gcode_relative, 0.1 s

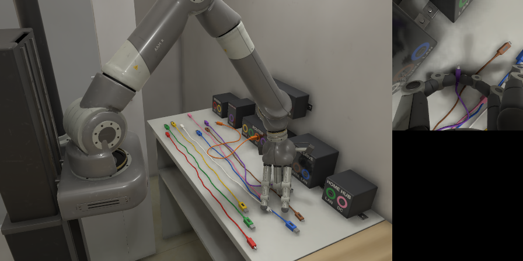R 599 4 10, 15 -21 -97, -67 -74 6, 4, tips 0 -15 157, 30 121 160, 0 12 160, -30 123 159. Camera 123 -699 648, 22 85 -47, 97 -25 0

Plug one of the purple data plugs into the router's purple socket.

G91 G1 X0.0 Y0.0 Z0.0 A0.0 B0.0 C0.0 S0.0
M100 (middle) 0.0 1.8 1.2
M100 (ring) 0.0 0.7 -0.9
